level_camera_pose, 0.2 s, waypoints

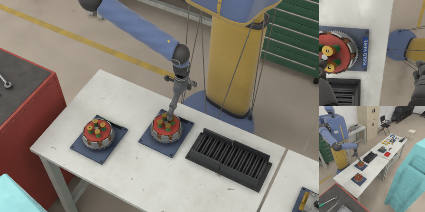R 59 1641 1307, 1 100 2, 49 -2 87, 152, tips 0 -120 156, 15 119 160, -15 119 160. Base. Camera 1749, -2 79 62, 100 3 0
R515910577501600502549498587152t500500500i500500500m500500500 B500500500

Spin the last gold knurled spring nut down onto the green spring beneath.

R519911582502600505550494587152t500509506m500499500
